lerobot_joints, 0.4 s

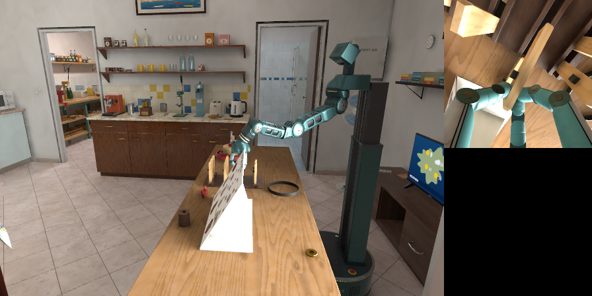R joints -37 65 43 -20 -73 -144, 613 367 123, -1 5 -100, -100 -4 1, 5, tips 0 -19 153, 6 3 148, -5 3 148. Torso joints 630. Base. Camera 503 1736 635, 15 -95 -28, -99 -15 0
{"j1.pos": -37.2, "j2.pos": 64.6, "j3.pos": 42.7, "j4.pos": -20.4, "j5.pos": -73.2, "j6.pos": -143.9, "grip.pos": 3, "thumb_x.pos": 0.0, "thumb_y.pos": -19.1, "thumb_z.pos": 152.7, "index_x.pos": 5.6, "index_y.pos": 3.3, "index_z.pos": 147.6, "middle_x.pos": -5.4, "middle_y.pos": 3.1, "middle_z.pos": 148.4, "t1.pos": 630.1, "forward.pos": 0.0, "left.pos": 0.0, "turn_left.pos": 0.0}

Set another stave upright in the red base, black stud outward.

{"j1.pos": -37.2, "j2.pos": 66.2, "j3.pos": 44.1, "j4.pos": -20.1, "j5.pos": -76.1, "j6.pos": -145.0, "grip.pos": 19, "thumb_x.pos": 0.0, "thumb_y.pos": 16.8, "thumb_z.pos": 128.7, "index_x.pos": -20.4, "index_y.pos": -13.7, "index_z.pos": 122.6, "middle_x.pos": 21.6, "middle_y.pos": -14.9, "middle_z.pos": 122.4, "t1.pos": 630.1, "forward.pos": -0.1, "left.pos": 0.0, "turn_left.pos": 0.0}
